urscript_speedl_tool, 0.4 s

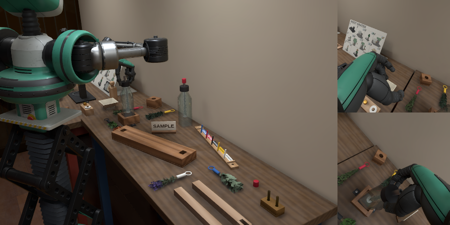R -239 506 1673, 1 100 -4, 72 3 70, 40, tips 16 16 124, 24 71 125, 7 71 125, -10 43 56, -22 42 51. L -440 419 1805, 71 70 -4, -16 11 -98, 32, tips 15 -14 124, 15 -79 126, 7 -43 74, -10 -40 66, -21 -39 59. Base. Camera 724, -2 38 93, 100 4 0

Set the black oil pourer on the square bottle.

speedl(in_tool([0.001, 0.001, 0.000, -0.03, -0.01, -0.77]), a=5) # right
rq_move(117) # right
set_thumb([0.000, -0.019, 0.000]) # right
set_index([0.001, 0.025, 0.000]) # right
set_middle([0.000, 0.022, 0.000]) # right
set_ring([0.000, -0.002, 0.004]) # right
set_little([-0.001, 0.000, 0.005]) # right
speedl(in_tool([0.000, 0.000, 0.000, 0.00, 0.00, 0.00]), a=5) # left
rq_move(171) # left
set_thumb([0.000, 0.000, 0.000]) # left
set_index([0.000, 0.000, 0.000]) # left
set_middle([0.000, 0.000, 0.000]) # left
set_ring([0.000, 0.000, 0.000]) # left
set_little([0.000, 0.000, 0.000]) # left
set_base([0.000, 0.000, 0.000])
